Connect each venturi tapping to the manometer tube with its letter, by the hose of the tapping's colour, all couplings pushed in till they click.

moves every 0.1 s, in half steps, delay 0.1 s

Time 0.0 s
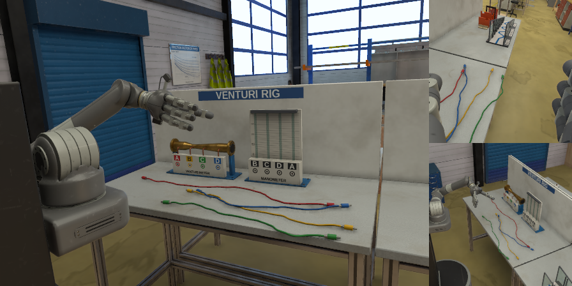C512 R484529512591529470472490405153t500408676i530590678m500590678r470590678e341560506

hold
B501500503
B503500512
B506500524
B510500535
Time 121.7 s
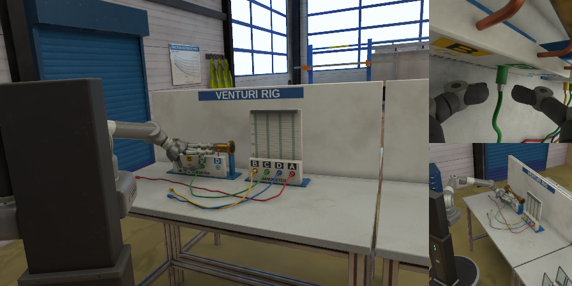C512 R471603631571568516569434472027t500474658i530623658m500524660r470625657e354534551

R469468472500484514500t500501500
R471476464499476519500e495386472
R474482456500474522500e503392471
R472486452502474523500e514390468
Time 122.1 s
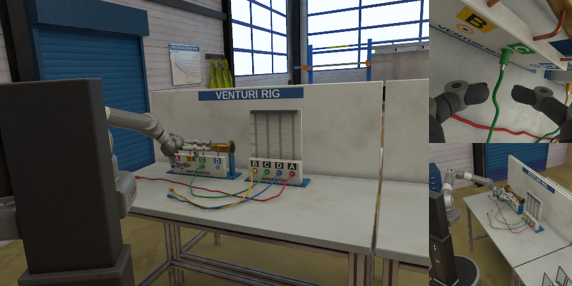C512 R464597624559576527581443484026t500474657i530623658m500523660r470625657e352512545

R471490447502474523500e525390466
R474494442500474522500e536398469
R476498443500474522500e555396469
R478502444499474523500e571398470
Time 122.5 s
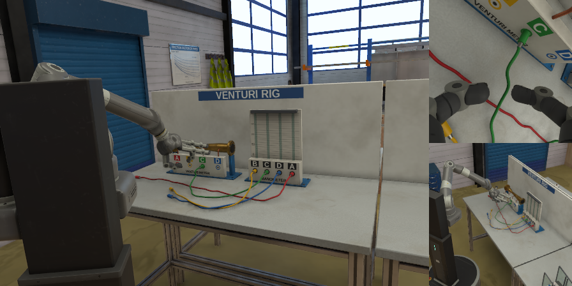C512 R457596612539584537591457501026t500474657i530623658m500523660r470625657e360488538

R480506441499474523500e577412472
R480510441502472523500e575430478
R481514446502472523500e574448487
R484516448499472523500e574462497
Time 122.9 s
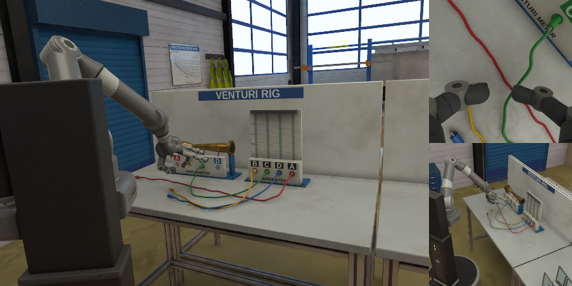C512 R452598599516588544594473520026t500474657i530623658m500523660r470625657e376472533

R486520452499472523500
R489524459500472522500
R492526466500474522500
R495524475501478520500
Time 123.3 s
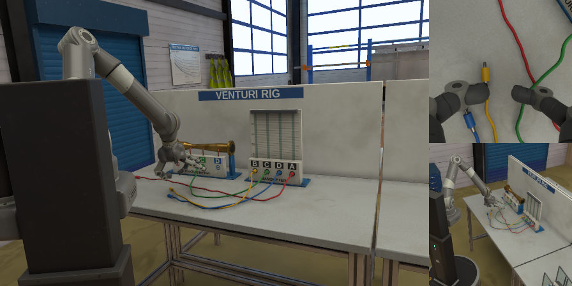C512 R449603590493589545591488539026t500474657i530623658m500523660r470625657e391469535

R500526483500486514500
R500528490498492506500
R497518493
R499506497
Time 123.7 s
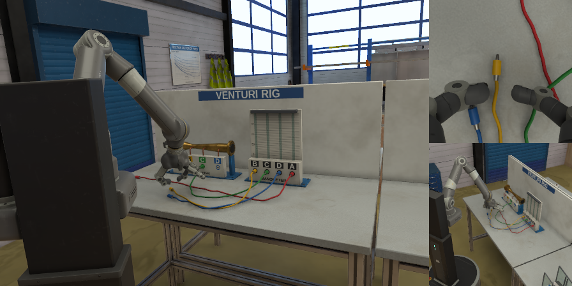C512 R448608588484588545589493545026t500474657i530623658m500523660r470625657e398471539

R501500498499500502500
hold
R500502500500500500500
hold
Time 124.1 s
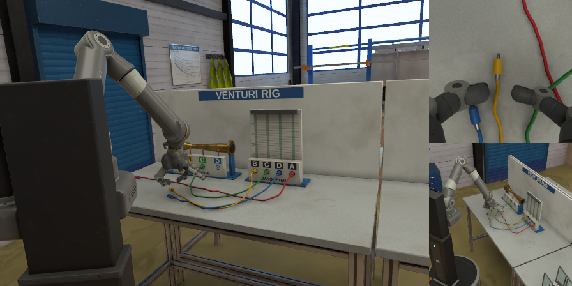C512 R448608588483588544589494546026t500474657i530623658m500523660r470625657e398471540

hold
R496514509500502500500
R492530519t500504500m500496500
R489540519500502500500
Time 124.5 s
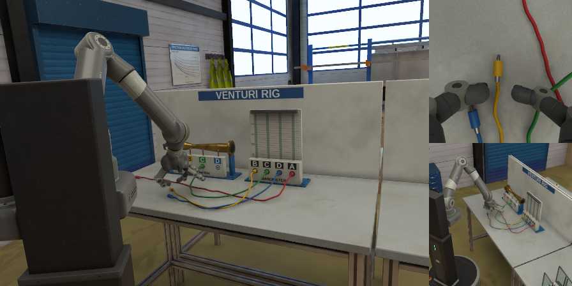C512 R447611589484588544589494545025t500475657i530623658m500523660r470625657e397474542

R492538516t500504500m500496500
R496530509t500504500m500496500
R498522503m500496500
R500512500t500503500m500496500
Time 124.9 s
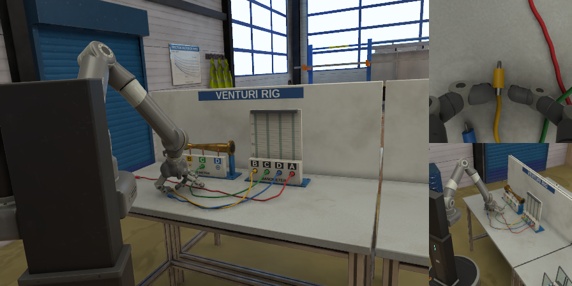C512 R446618592484588545589494544015t500479658i530623658m500518660r470625657e397480547

Rt500503500m500496500
Rt500503501m500496501
R500502500t500503501m500496501
Rt500503500m500495500
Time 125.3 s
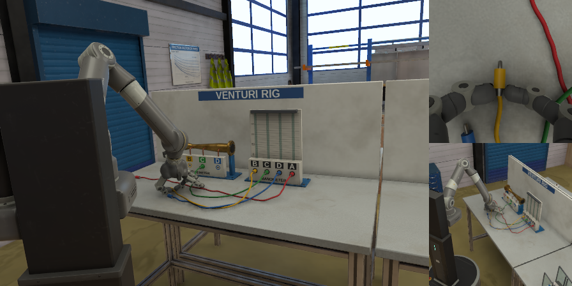C512 R446618592484588545589493544008t500482658i530623658m500514660r470625657e397480547

Rt500499500m500499499
Rt500506496i500499501m500488493r500498502
Rt500513493i500496504m500479486r500494505
Rt500518489i500492507m500472480r500490508
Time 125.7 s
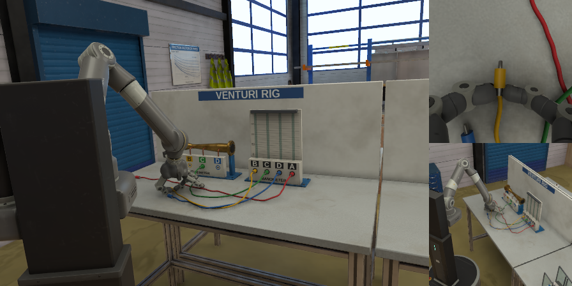C512 R446618592484588545589493544007t500482657i530623659m500513660r470625657e397480547

R500496500i500491508
R498490499i500492506r500493506
R497474501500502500500t500519488i500491506m500472480r500492506
R499458504499504497500r500492506
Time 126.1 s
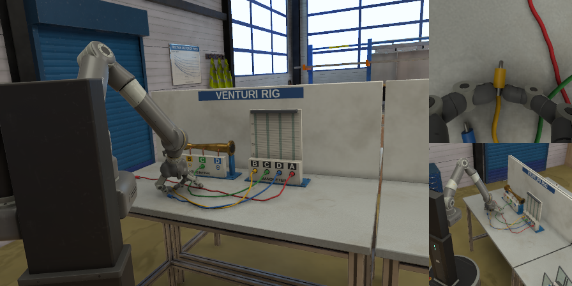C512 R446616592485588545590493544007t500482658i530611668m500512660r470617664e396478545

R499452512498510492500t500517489i500497502m500474483r500492506e459470465
R499454516497518483500t500519488m500471481r500492505
R497460522498524477500t500518489m500474483r500492505
R498464528500526476500t500520488m500471480r500493504
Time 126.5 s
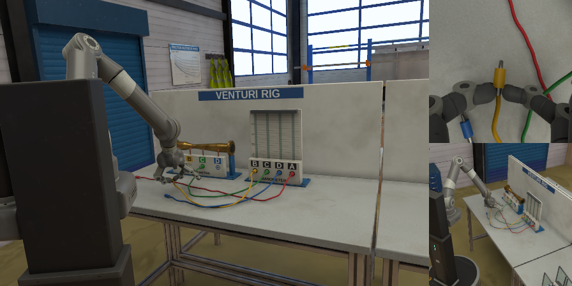C512 R446606595500589545593483532006t500482659i530604673m500512661r470607670e384472536

R502472533500528476500t500520487m500471479r500493504
R503478538499528473500r500493503
R501484542499526473500r500495503
R503488543500526476500r500496502e414556502
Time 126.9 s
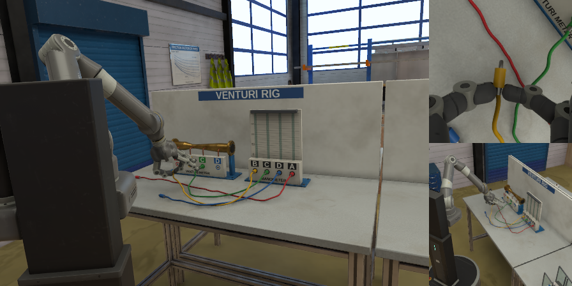C512 R447600603526587541593466513006t500483659i530604673m500512661r470599674e368475532

R505494547500526476500r500495502e398590511
R504498548500524476500r500498501e396616512
R502500547500524476500r500498501e407628512
R505502547500524476500e426632513
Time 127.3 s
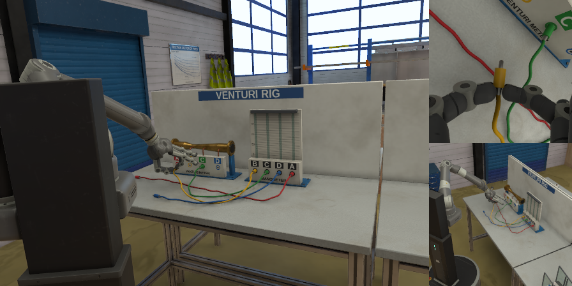C512 R449599613548581534587450497006t500483659i530604673m500512661r470596676e347498534

R509506547500524476500e444640515
R509510547500526476500e463638516
R508512549501526477500t500519488m500473481r500499500e484634520
R511514548501526477500t500520487m500470479e503620524
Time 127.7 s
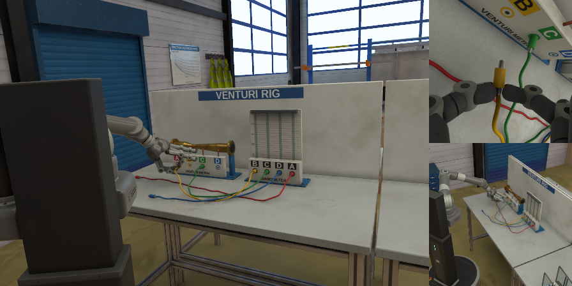C512 R451601623567571522574436481006t500483659i530604673m500512661r470595676e339528538

R513514545500526476500
R513514542500522478500t500520486
R513514538500516483500t500521486m500470478
R515514532500510490500
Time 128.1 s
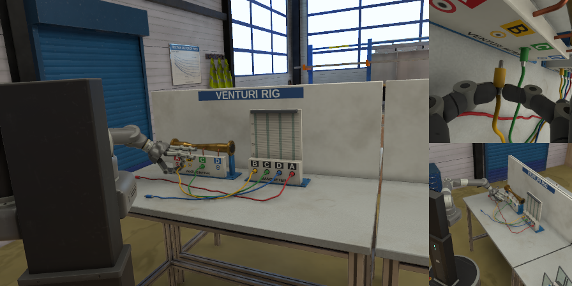C512 R454604632580559509559425470006t500483660i530604673m500512661r470594676e345549544

R512514525501504496500t500520487m500471480r500499500
Rt500517489i500502499m500476484r500497501
Rt500513492i500500499m500481488r500495502
Rt500511493i500501499m500483490r500497501
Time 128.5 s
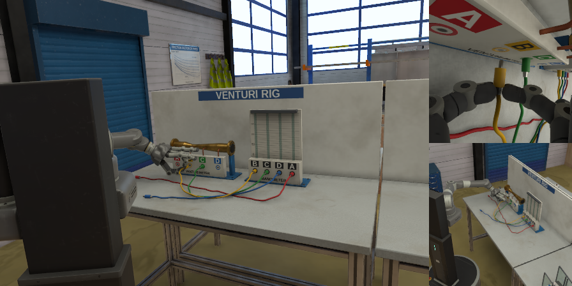C512 R455605635581558507557424469006t500483660i530605672m500512662r470592677e348552547

Ri500502499r500500501
R502500504499496502500i500497502r500502499
R508500510497490501500i500497502r500503499
R512498515497490501500i500499500
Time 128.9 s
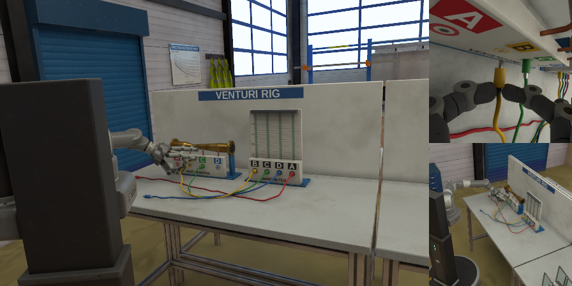C512 R456605637581558510558424472005t500483659i530603673m500511661r470592677e348551547

R508500513499494502500t500512493i500501499m500483489r500502499
R505500511i500501499
R506500509t500511494i500497501m500484491
R506500506
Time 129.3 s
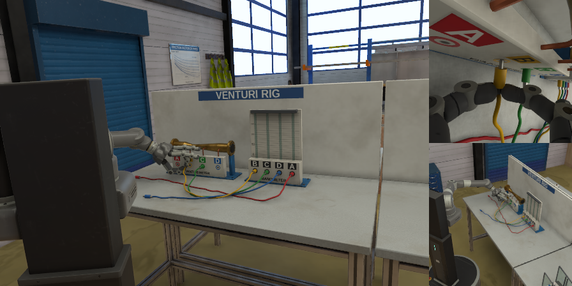C512 R457606639580559511559424474004t500484659i530603673m500511661r470594676e350551548

R503498507t500512492i500496502m500482488
Rt500514491i500496502m500479486
Rt500516490i500495502m500477484
Rt500517489i500497501m500474482
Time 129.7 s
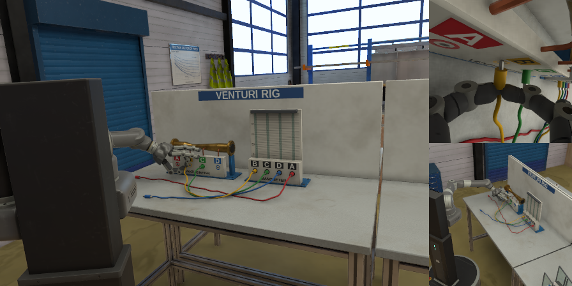C512 R457606639580559512559424474003t500484659i530598675m500511661r470594676e350551548

R501500498t500519487i500497501m500471478
R495500489
R491500482t500518488m500473480
R489498481t500516490i500498501m500477484r500499501
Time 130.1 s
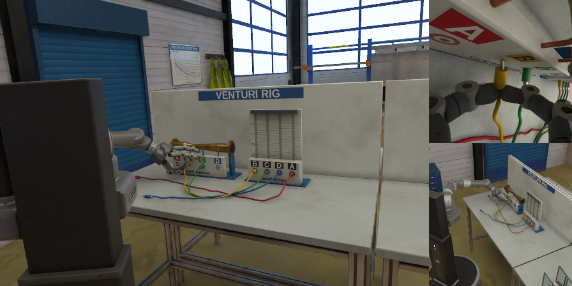C512 R456606637580559512559424474000t500485658i530595676m500508659r470594676e348550547

R493498486t500512493i500494502m500482489r500495502
R497500493t500509495m500487493
Ri500498501r500498501
Ri500502500r500502499
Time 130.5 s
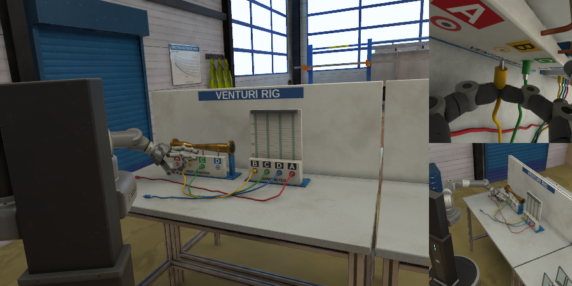C512 R455606635580559512559424474000t500485659i530590678m500509660r470590678e347550546

hold
R494498491
R484492474499500502500i500501499m500486492r500502499
R471488464498496506500
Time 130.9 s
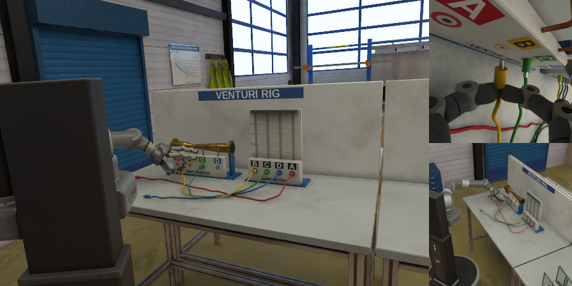C512 R454605633580559511560424474000t500485659i530593677m500509660r470593677e344549544

R464492457495490514500
R463498455493484524500t500512493i500501499m500483490
R461502457493480529500t500513492m500481488r500501500
R459502458492480530500t500515490i500501500m500478485
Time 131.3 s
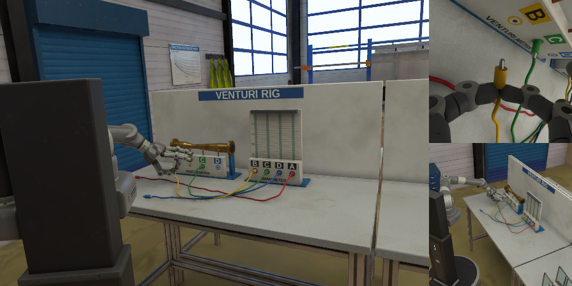C512 R445604624568571518573434485000t500485659i530594676m500509660r470594676e338529537

R457504456492480530500t500517489m500476483
R458506459492480530500
R459508460492480530500t500514491i500502499m500479486r500502499
R460510463492480530500t500512493i500505498m500482489r500505497
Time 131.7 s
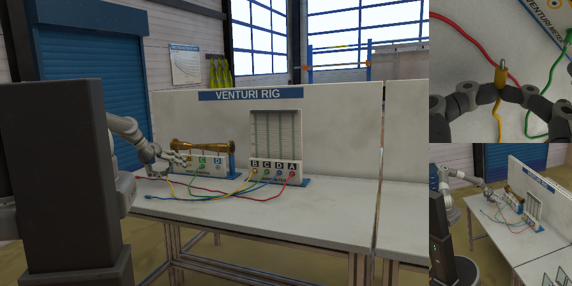C512 R435606614547586522588452502000t500486658i530595676m500509660r470595676e344502534

R460512466492480530500t500510494i500507496m500485491r500508496
R462514467490480532500t500508496i500509495m500489494r500509495
R467518470490478532500t500505497i500510494m500492496r500510495
R471522475492480530500i500511494m500494497r500510494
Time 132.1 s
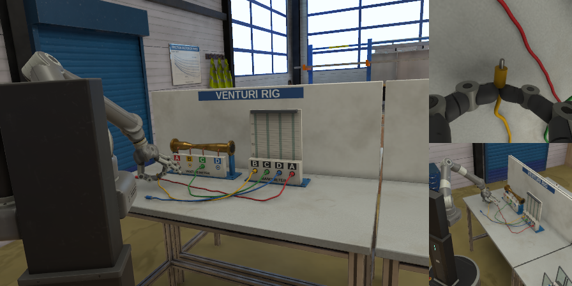C512 R426610607522595522594473519000t500485659i530604671m500509661r470604672e361482533

R476528479494484527500t500505497i500510494r500510494
R480532484495488518500i500508495r500508495
R485532490
R492528494t500503498i500504497m500495497r500504497
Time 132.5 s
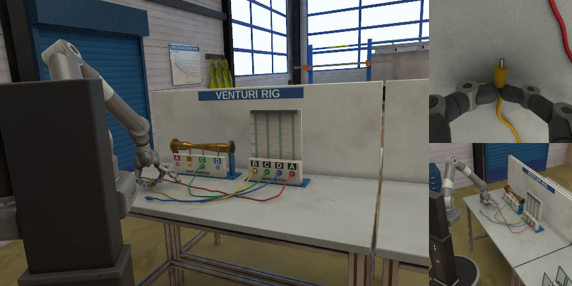C512 R421616604507598520595487529000t500485659i530614665m500509661r470615665e372478537

R498514496t500498498i500505496m500502498r500505496
R501502498501500503500t500492499i500508493m500511499r500508493
Rt500489501i500508493m500514500r500508493
Rt500489500m500515500
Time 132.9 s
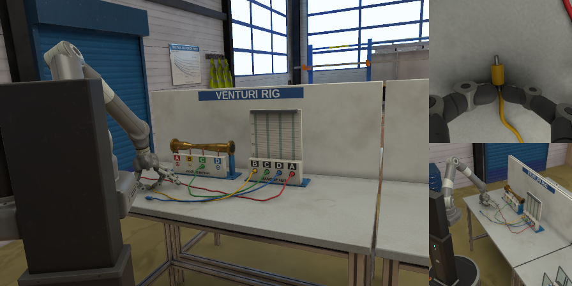C512 R420618603506598520595488529013t500480658i530621659m500517660r470622659e373478538

Rt500494500m500507500
Rt500496501
Rt500499500
R500492500
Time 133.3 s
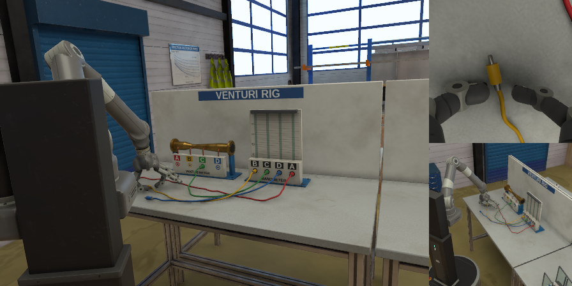C512 R420618603506598520595488529027t500474658i530624657m500524660r470624657e373478538

R500478500
R502466497503500502500
R504464491511500505500
R506472487516498508500
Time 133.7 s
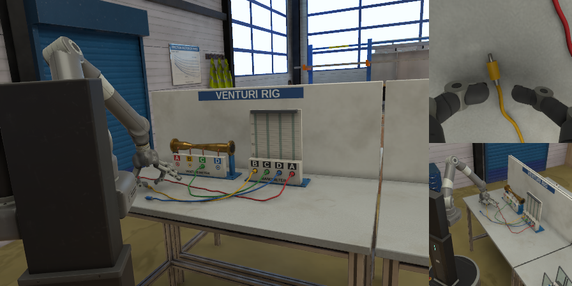C512 R421612603505597524595488528027t500474658i530624657m500524660r470624657e376472533

R505482486521498512500e573450477
R505488486523498513500e582456478
R505490486521498512500
R506492487519498511500
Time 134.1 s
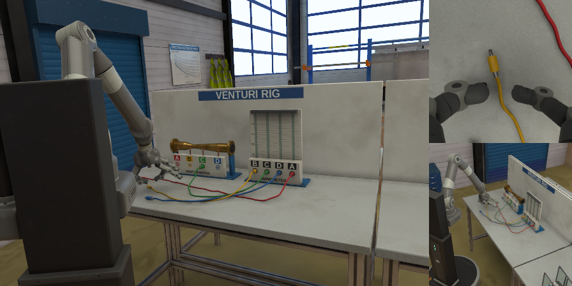C512 R422609600496592539596492528027t500474658i530624657m500524660r470624657e392463528

R503496492514498507500
R502498497511498505500
hold
hold
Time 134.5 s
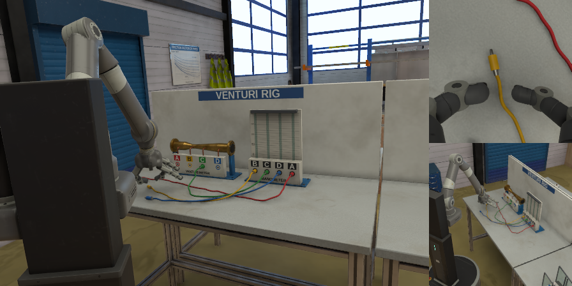C512 R422608599492588547596493529027t500474658i530624657m500524660r470624657e395462528

hold
R498506506500492500500
R494514513500482500500
R491524520500476500500
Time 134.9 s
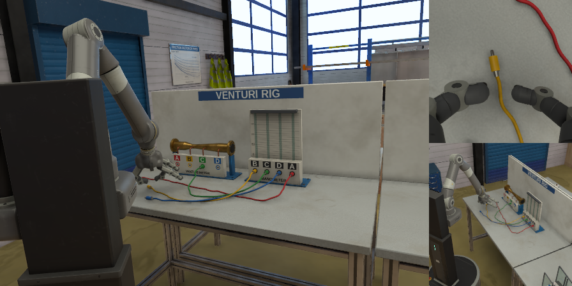C512 R421609600489588546593493535027t500474658i530624657m500524660r470624657e395464530

R489530524500476500500t500505500m500496500
R489532519500484500500
R493532514t500505500m500496500
R496526507t500504500m500496500
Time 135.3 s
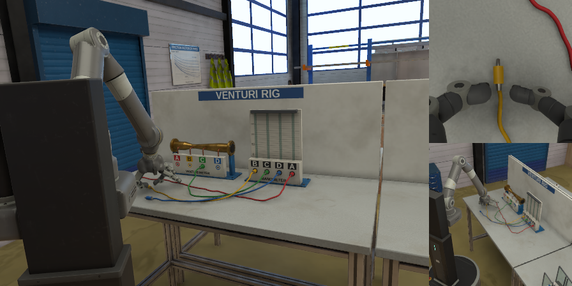C512 R419616604483588544588493546019t500478658i530624657m500520660r470624657e396470538

R499518502m500496500
R502508501t500503500m500496501
R503504502t500503500m500496500
Rm500495500
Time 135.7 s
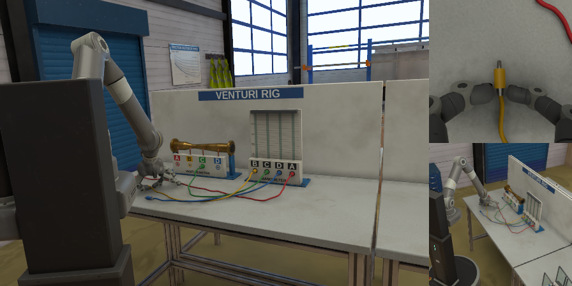C512 R419618605483588544589493546012t500481657i530624657m500516660r470625657e395472540

Rt500503501m500495500
Rt500503501m500495500
Rt500501500i500500501m500496498r500499501
Rt500507495i500497503m500485490r500494505
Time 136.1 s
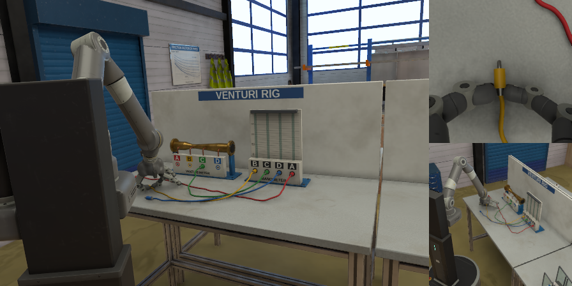C512 R419618605483588544589493546007t500483658i530625657m500513661r470625657e395472539

Rt500513491i500493506m500476483r500493506
R503502499t500516490i500493506m500474481r500493506
R500498500t500518490i500492506m500473481r500492506
R500490500t500518489i500492506m500472481r500492506
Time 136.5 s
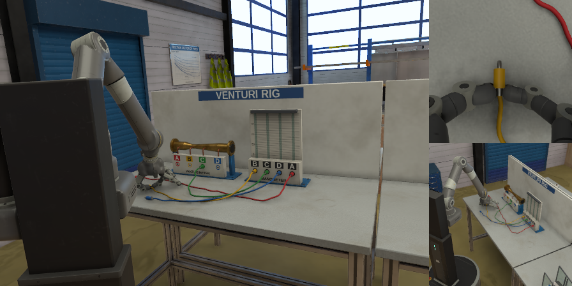C512 R419618605484588545589493546007t500482658i530618663m500512660r470622659e395472539

R502474501i500492506r500492506
R503458502498504499500i500492505r500492506
R508450506500512490500t500516490i500492505m500477485r500492505
R513452509500520483500t500512492i500492505m500482489r500492505
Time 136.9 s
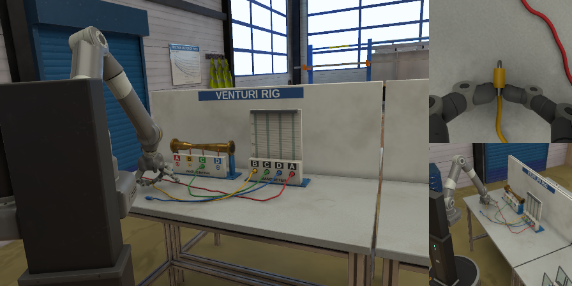C512 R421610606489589545590490542007t500482658i530608670m500512660r470612667e394466533

R517460514498524477500t500514491i500492505m500480487r500492505
R520466516498526474500t500515490i500492505m500477485r500492505
R524474518498526477500t500517489i500494503m500475483r500492505e451502484
R525480520500524478500t500519488m500473481r500491504e423522496
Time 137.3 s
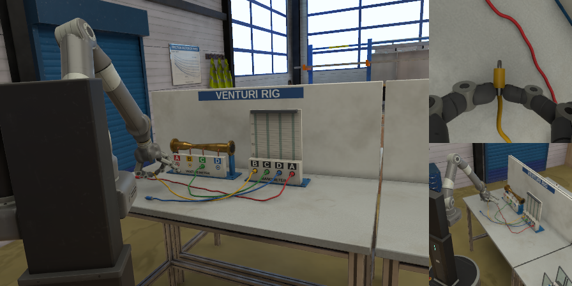C512 R426602609512589544594476525007t500482658i530599675m500512660r470602672e386463527

R527488521500522478500r500492504e393544505
R528490523500524478500i500498501e380566510
R531492526500524476500i500498501e377584514
R535494531500524476500e385600517
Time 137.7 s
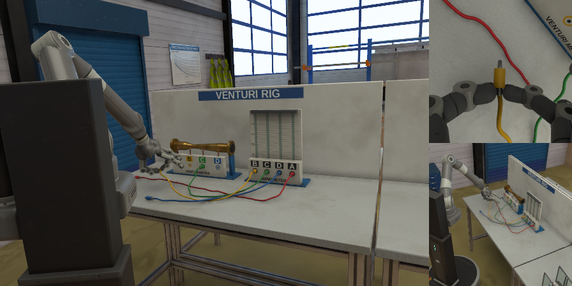C512 R433600614533586539592461509007t500483659i530596676m500513661r470595676e363476529

R536498532500526476500e397616520
R538502533501528474500t500517488i500498500m500475482r500499500e414624524
R538504533501526474500t500518487i500499500m500472480e434626526
R537508535500526476500i500499500e455624527
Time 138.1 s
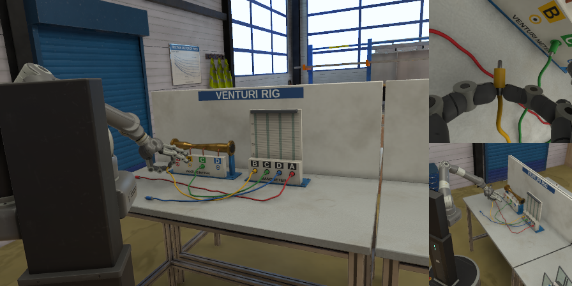C512 R441600621555578530583445492007t500483659i530594676m500513661r470594676e345501534

R537512535500528476500t500517488m500474482e476620532
R538512537501528474500e491622535
R536512536501526474500t500518487m500472480e500622532
R530514535501524477500t500517488m500474482e513614531
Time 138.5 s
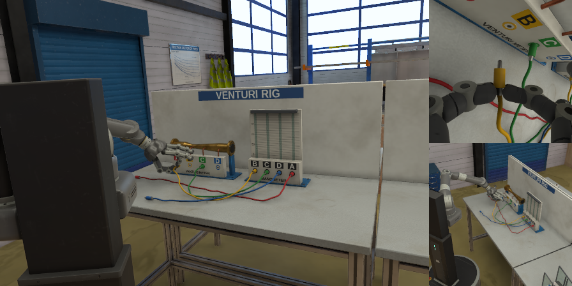C512 R450602628574566516568430476007t500483659i530594676m500513661r470594676e342528541

R525516531501522481500e525598531
R523516530499514487500t500518487m500472480
R520514528499506494500
R512510515t500517488m500474482
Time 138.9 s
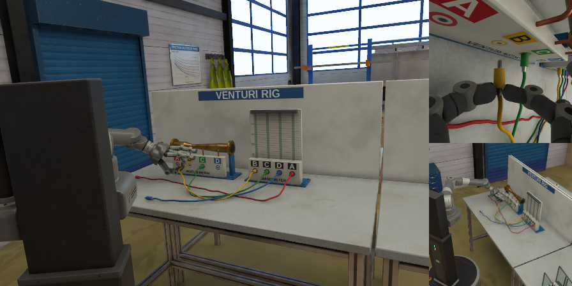C512 R455605635581558507557424469007t500483659i530594676m500513661r470594676e349543548

R502504504501498498500t500514491i500497501m500479487r500497501
Rt500511493i500495502m500484491r500495502
Rt500509494i500497501m500487493r500497501
R502500501i500500501r500501500
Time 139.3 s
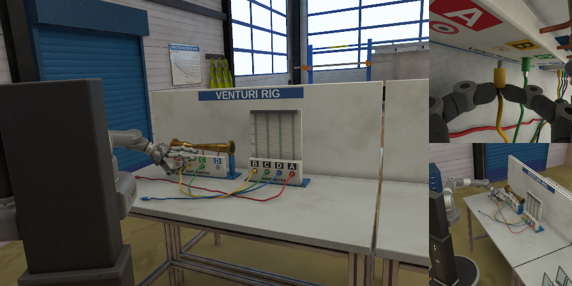C512 R455606635582557508557424469007t500483658i530591678m500513661r470590678e349544548

R506500509502504501500i500502499m500486492r500503499
R510502517503506499500
R512502515
R507500512500502500500i500502499r500502500
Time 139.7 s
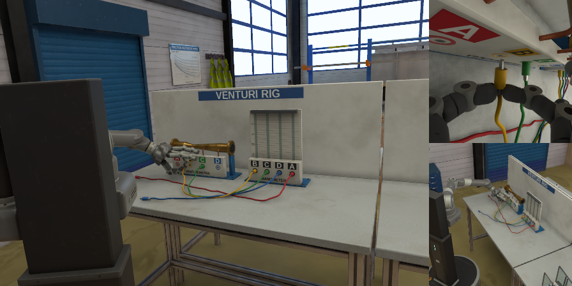C512 R457606638582557506556424467005t500484658i530592677m500512661r470593677e352546550

R504498508
R503500507
R501500506
Rt500510494m500485491
